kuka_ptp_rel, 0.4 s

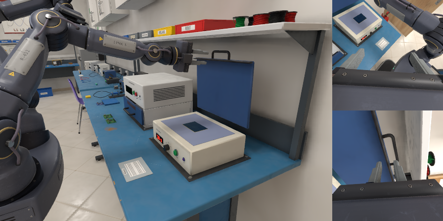R joints -57 64 -69 76 22 -10 115, 749 -61 1197, 99 -6 -11, 9 -16 98, 28. L joints -23 -18 -16 89 17 88 138, 325 202 1314, 28 -68 -68, -79 -57 24, 110. Torso joints 525. Camera 255 -719 1254, 41 85 -32, 89 -45 -3

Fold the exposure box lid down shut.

R: PTP_REL {A1 9.65, A2 1.60, A3 4.65, A4 -13.29, A5 -5.98, A6 0.58, A7 -4.33}
